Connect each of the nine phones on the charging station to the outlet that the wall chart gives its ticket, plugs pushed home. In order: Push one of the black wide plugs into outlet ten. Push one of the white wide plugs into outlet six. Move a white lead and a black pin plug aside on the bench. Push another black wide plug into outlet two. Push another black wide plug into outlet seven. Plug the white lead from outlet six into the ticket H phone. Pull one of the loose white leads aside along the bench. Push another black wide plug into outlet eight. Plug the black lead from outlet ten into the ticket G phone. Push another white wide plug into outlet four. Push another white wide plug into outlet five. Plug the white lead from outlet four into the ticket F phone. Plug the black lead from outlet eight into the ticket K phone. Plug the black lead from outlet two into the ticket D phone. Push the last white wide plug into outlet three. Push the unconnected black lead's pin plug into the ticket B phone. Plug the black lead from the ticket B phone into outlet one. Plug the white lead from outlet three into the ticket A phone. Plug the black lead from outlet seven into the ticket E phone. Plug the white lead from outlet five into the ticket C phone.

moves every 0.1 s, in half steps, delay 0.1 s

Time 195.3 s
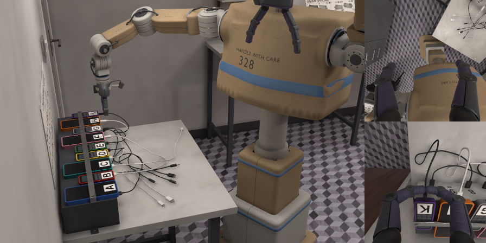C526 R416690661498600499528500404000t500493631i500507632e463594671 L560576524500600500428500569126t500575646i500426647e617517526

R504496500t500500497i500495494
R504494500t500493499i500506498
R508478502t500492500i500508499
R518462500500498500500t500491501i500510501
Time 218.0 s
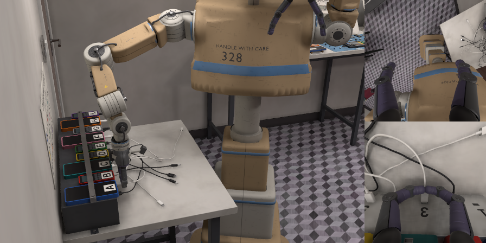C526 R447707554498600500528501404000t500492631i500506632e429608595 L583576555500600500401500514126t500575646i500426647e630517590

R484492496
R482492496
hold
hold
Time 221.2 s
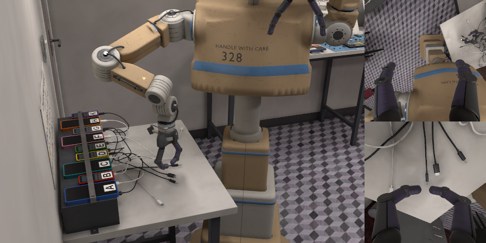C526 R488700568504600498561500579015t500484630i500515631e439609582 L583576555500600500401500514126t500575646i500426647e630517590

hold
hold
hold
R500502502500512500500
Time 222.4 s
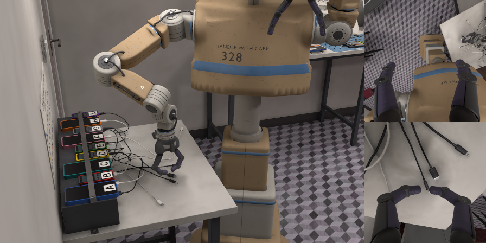C526 R486708571504600497587498550015t500484630i500515631e438614586 L583576555500600500401500514126t500575646i500426647e630517590

R500516504500532500500
R500518504500524500500
R500522504500516500500
R500520502500508500500
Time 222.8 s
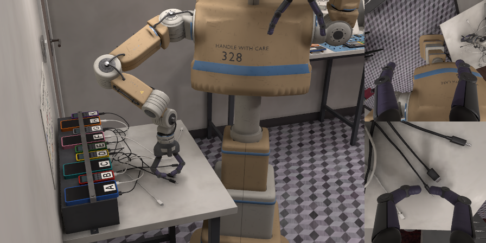C526 R485713571503600497595498531015t500484630i500515631e438617588 L583576555500600500401500514126t500575646i500426647e630517590

R502514500
R502506502
hold
hold
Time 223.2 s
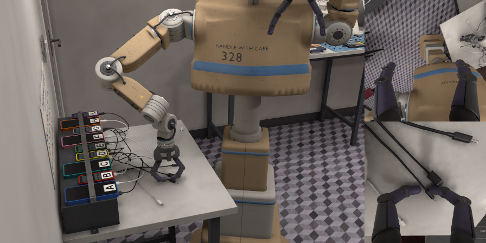C526 R485716571503600497596498528015t500484630i500515631e438619588 L583576555500600500401500514126t500575646i500426647e630517590

Rt500505500i500495500
hold
Ri500495500
Rt500504500i500495500
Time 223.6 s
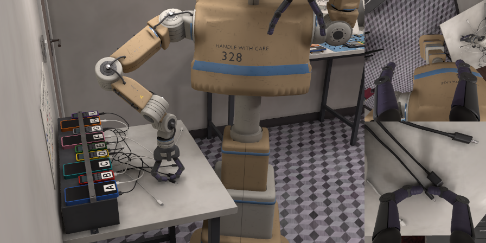C526 R485716571503600497596498529006t500488630i500511631e438619588 L583576555500600500401500514126t500575646i500426647e630517590

Ri500495500
Rt500504500i500495500
Rt500501500i500495500
Rt500503498i500494497
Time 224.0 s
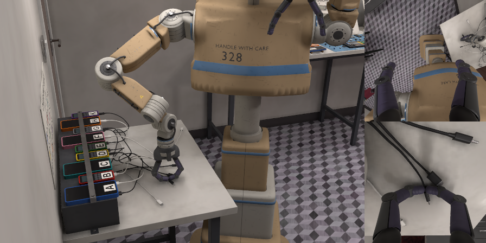C526 R485716571503600497596498529000t500491631i500508632e438619588 L583576555500600500401500514126t500575646i500426647e630517590

R504498500t500504497i500493496
hold
R502498502
hold
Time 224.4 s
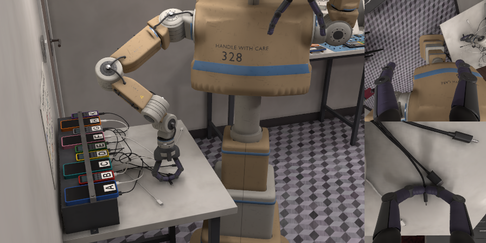C526 R485716571503600497596498529000t500491630i500507631e439619588 L583576555500600500401500514126t500575646i500426647e630517590

hold
R500474502500508500500
R498454500500518500500e492474492
R494448486500534500500
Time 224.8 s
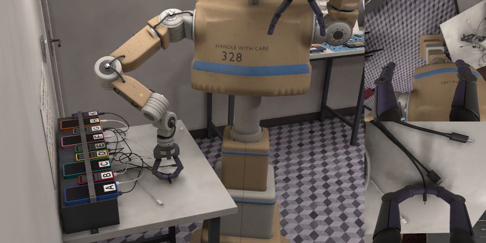C526 R485711571503600497597497522000t500491630i500507631e437616588 L583576555500600500401500514126t500575646i500426647e630517590

R488452474500550502500
R482458468502558502500
R478460466502560500500
R474464464500558502500
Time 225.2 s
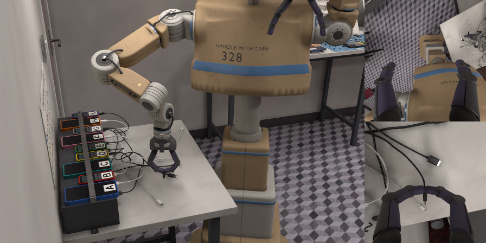C526 R481702564502600496598498482000t500491630i500507631e436611586 L583576555500600500401500514126t500575646i500426647e630517590

R472464462500560502500e496468488
R470470464502558502500e498462484
R466474464502558502500e498472490
R464476462500560502500e498472492
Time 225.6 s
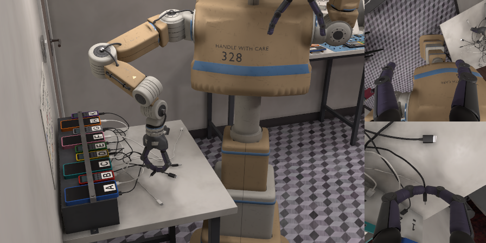C526 R474696556499600497581499441000t500491630i500507631e435604584 L583576555500600500401500514126t500575646i500426647e630517590

R462478464500560502500e498470492
R460480466500558500500
R458484470500558500500
R458486474500552502500
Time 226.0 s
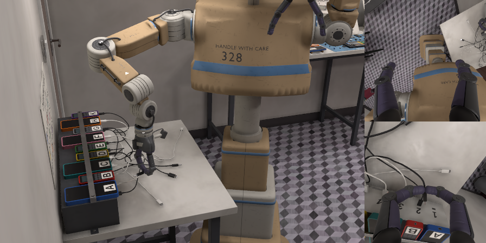C526 R465693548498600498548499412000t500491630i500506631e434600584 L583576555500600500401500514126t500575646i500426647e630517590

R460488478500544502500
R466490482500526500500
R474492488500510502500
R488494494
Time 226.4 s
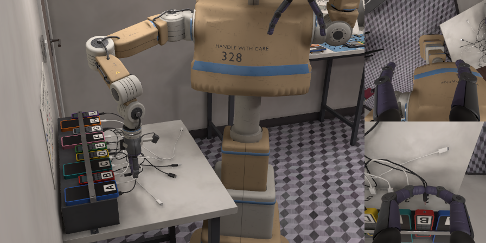C526 R457691544497600499528500404000t500491630i500506631e434599584 L583576555500600500401500514126t500575646i500426647e630517590

hold
hold
hold
R500496504
R496496504
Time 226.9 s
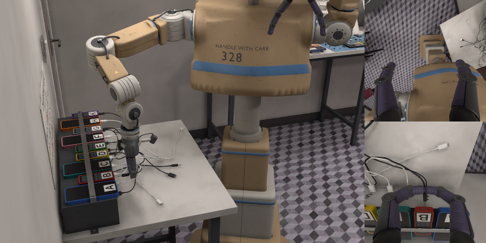C526 R456691543496600499528500404000t500491630i500506631e434599584 L583576555500600500401500514126t500575646i500426647e630517590

R492496502
R492496500
R494496500
R494496500
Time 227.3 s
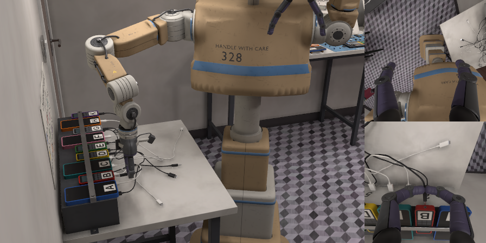C526 R454691543496600499528500404000t500491630i500506631e433599585 L583576555500600500401500514126t500575646i500426647e630517590

R494496498
R492494498
R492492498
R490492498i500493496
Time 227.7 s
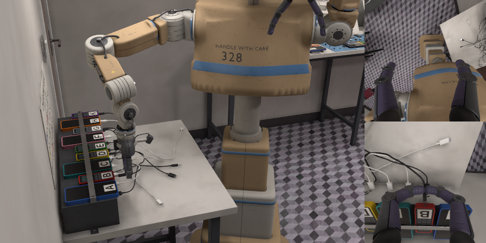C526 R453691543496600499528500404000t500491630i500507631e433598585 L583576555500600500401500514126t500575646i500426647e630517590

R488494496t500505497i500492495
R484494496t500506497
R480494494t500506496i500491494
R476496494t500507496i500490493
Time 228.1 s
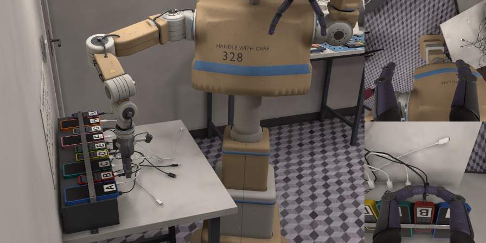C526 R453690542497600500528500404000t500491630i500507631e433598585 L584576555500600500401500514126t500575646i500426647e630517590

R472498494i500489493
R496500502500500500500t500508495i500488492
hold
Rt500509495i500487491
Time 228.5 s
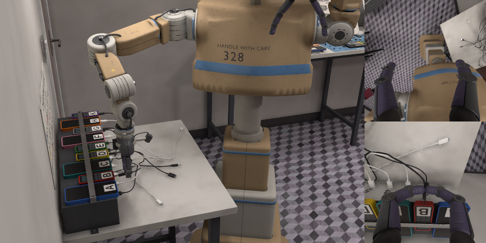C526 R453690542497600500528501404000t500491630i500507631e433598585 L584576555500600500401500514126t500575646i500426647e629517590

hold
R504492502498500502500t500510494i500485490
hold
Rt500511493i500483489
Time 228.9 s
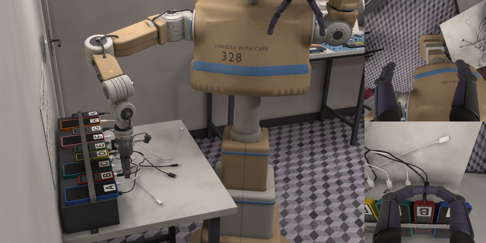C526 R452690542497600499528500404000t500492631i500507631e433598585 L583576555500600500401500515126t500575646i500426647e630517590

R500494502500502496500t500511492i500483487
R500494502502502492500t500512492i500482487
R500494500502502492500t500512491i500481486
R498492500502502492500t500513491
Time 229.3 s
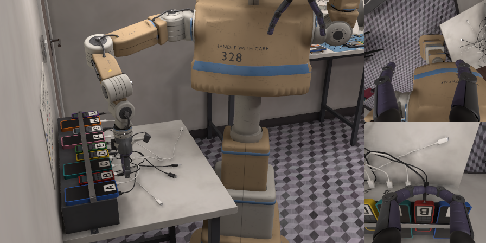C526 R452690542501600500527500404000t500492631i500507632e432598586 L583576555500600500401500514126t500575646i500426647e630517590

R496494500502500494500i500480485
R492496500t500514490i500479484
R490496500
R488496498t500515489i500478483
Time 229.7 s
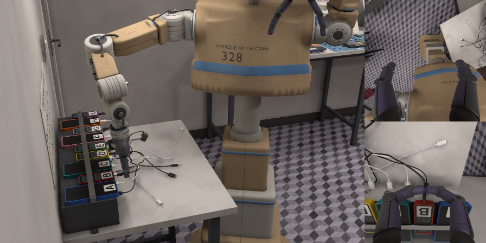C526 R451689542504600501527500404000t500492631i500507632e432598586 L583576555500600500401500514126t500575646i500426647e630517590

R488496498i500477482
R484496498
R482496498t500516488i500476481
R478496496t500517487i500475480
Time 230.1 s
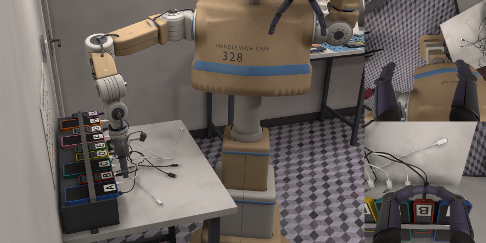C526 R451689541505600502528500404000t500492631i500506632e432598586 L584576555500600500401500514126t500575646i500426647e630517590

hold
R478496498t500518486i500474478
hold
hold
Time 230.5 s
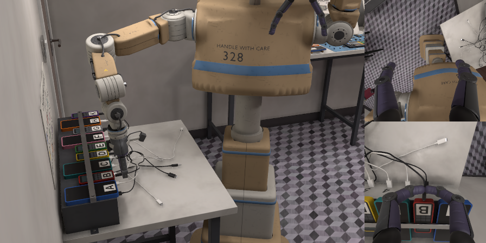C526 R450689541505600502527500404000t500492631i500506632e432598586 L584576555500600500401500514126t500575646i500426647e629517590

hold
hold
hold
R496494500t500516487i500476480
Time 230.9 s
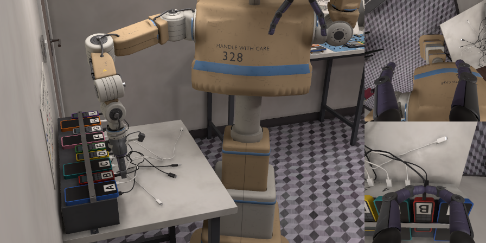C526 R450689541505600502528500404000t500492631i500506632e432598586 L584576555500600500401500514126t500575646i500426647e630517590

R502492502t500507493i500488489
R504492502t500497499i500503497
R506490502t500492500i500509499
R510474504t500492500i500510499e500482496
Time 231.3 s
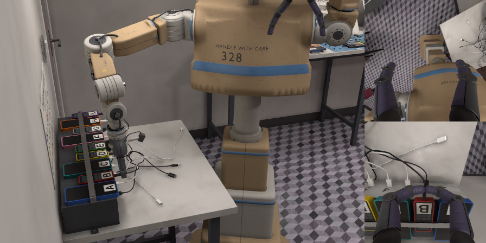C526 R450689541504600501527500404000t500490630i500507630e432598586 L583576555500600500401500515126t500575646i500426647e630517590

R516464510500494500500t500494500e498472496
R526472520500476500500t500498499i500503500e496478502
R536488532500456502500t500501499e498484500
R540498538500444502500e498488502
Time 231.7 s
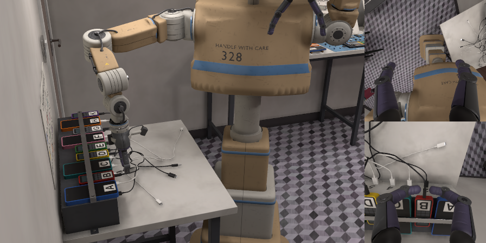C526 R454684544504600501539500408015t500483630i500516630e431593587 L583576555500600500401500514126t500575646i500426647e630517590

R540506538500438502500t500501500e500494500
R536510538500436502500e502502498
R534510536498436500500e500502500
R532510532498438500500
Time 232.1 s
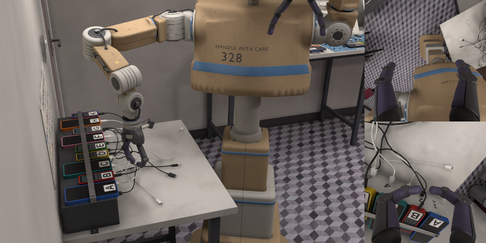C526 R461686552501600502576500435014t500485630i500515630e431592587 L583576555500600500401500514126t500575646i500426647e630517590

R530510532498436500500
R530510532498436500500
R530510532498438500500
R530510532498436500500
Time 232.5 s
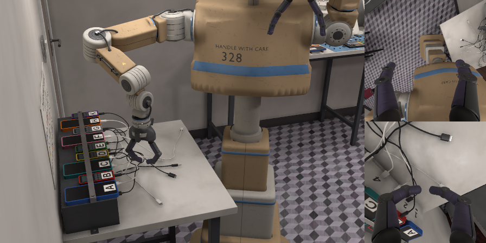C526 R467689558501600500597499478014t500485630i500515630e431594587 L583576555500600500401500514126t500575646i500426647e630517590

R530510530498436500500
R530510530498436500500e508504490
R530510532498436500500e506506492
R530510532498438500500e504516496
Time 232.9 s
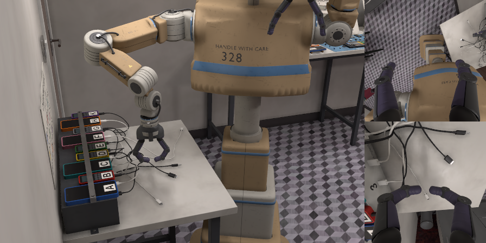C526 R473692565501600499597500525014t500485630i500515630e432595586 L583576555500600500401500514126t500575646i500426647e630517590

R530510534498436500500
R532510536498436498500
R534514538498436498500
R534518536498440498500
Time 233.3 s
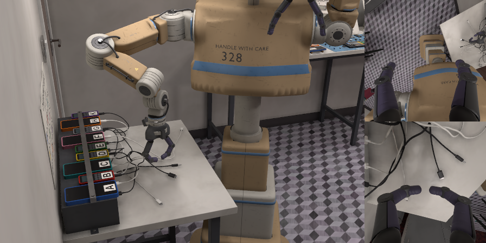C526 R480695572502600498574500568014t500485630i500515630e434600585 L583576555500600500401500514126t500575646i500426647e630517590

R532520534500444498500
R524522528500456500500
R516522518498472500500
R508514508498486500500
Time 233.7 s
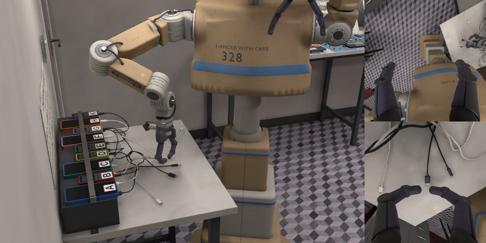C526 R485700578503600499544499590014t500485630i500515630e436605583 L583576555500600500401500514126t500575646i500426647e630517590

hold
hold
hold
R498520504500504500500
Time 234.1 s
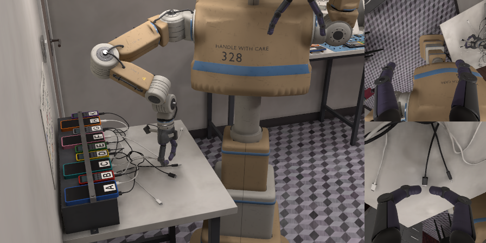C526 R486701579504600498541500591014t500485630i500515630e436606583 L583576555500600500401500514126t500575646i500426647e630517590

R494544506500506500500
R494552506
R496546504500504500500e504522506
R500532502
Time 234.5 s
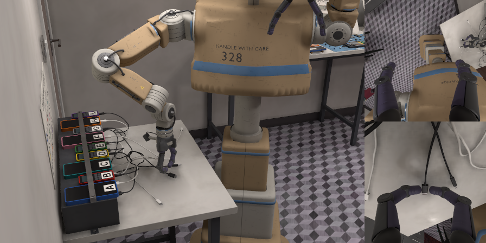C526 R484712579504600499544499590014t500485630i500515630e436611586 L583576555500600500401500514126t500575646i500426647e630517590

R502520502
R502508502
hold
hold
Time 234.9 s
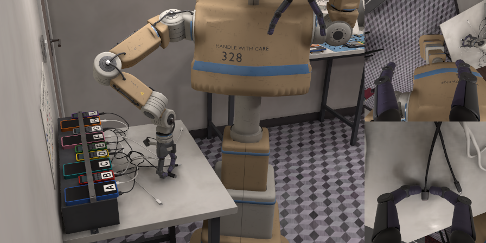C526 R484715579504600499544499590014t500485630i500515630e437613586 L583576555500600500401500514126t500575646i500426647e630517590

Rt500505500i500495500
hold
hold
Rt500503500i500495500
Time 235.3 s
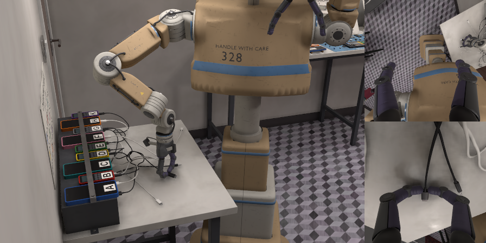C526 R484715579504600499544499590005t500489630i500511630e437613586 L583576555500600500401500514126t500575646i500426647e630517590

R502498502t500503500i500495500
Rt500503500i500495500
Rt500504500i500495500
Rt500503498i500494497
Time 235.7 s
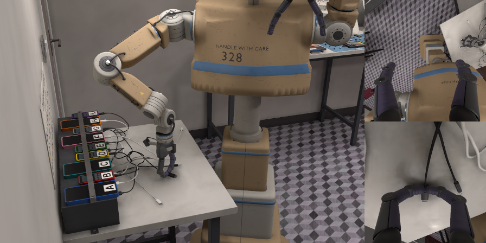C526 R484715579504600499544499590000t500491631i500508631e437613586 L583576555500600500401500514126t500575646i500426647e630517590

Rt500503497i500494496
Rt500504497i500493496
hold
hold
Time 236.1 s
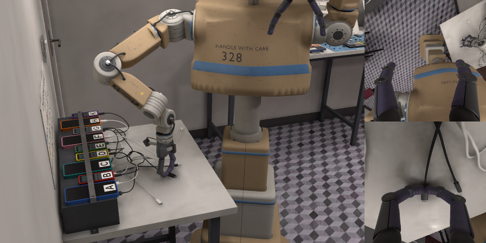C526 R484715579504600499544499590000t500492630i500507631e437613586 L583576555500600500401500514126t500575646i500426647e630517590

R502478496500504500500
R502460490500510500500
R502460476500520500500
R504468464500530502500
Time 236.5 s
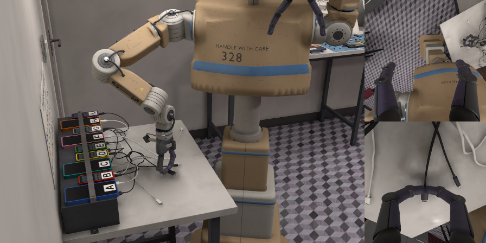C526 R484709577504600498551499586000t500492630i500507631e436610585 L583576555500600500401500514126t500575646i500426647e630517590

R504472458500536502500
R504474456500536500500
R502476452500536500500
R498478454500536500500
